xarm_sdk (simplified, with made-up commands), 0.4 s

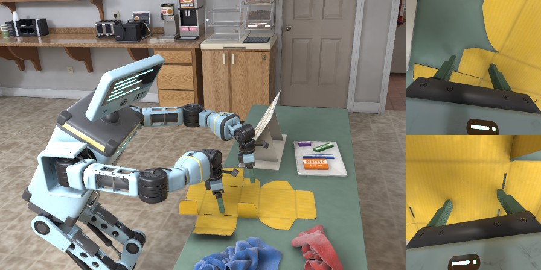R 586 -31 22, 15 4 -99, 26 -97 0, 100. L 695 182 32, 15 -3 -99, 15 -99 5, 73. Base. Camera 837 -1436 952, -20 89 -40, 98 19 -5
right.set_servo_cartesian([585.6, -30.7, 22.4, 179.8, -8.9, 15.2])
right.set_gripper_position(773)
left.set_servo_cartesian([695.1, 181.6, 32.0, 177.1, -8.5, 9.0])
left.set_gripper_position(566)
base.move(0.0, 0.0, 0.0)

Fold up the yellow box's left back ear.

right.set_servo_cartesian([585.4, -28.2, 5.5, 179.8, -8.9, 15.5])
left.set_servo_cartesian([693.9, 170.2, 12.3, 177.1, -8.4, 9.7])
base.move(-0.1, -0.1, 0.0)
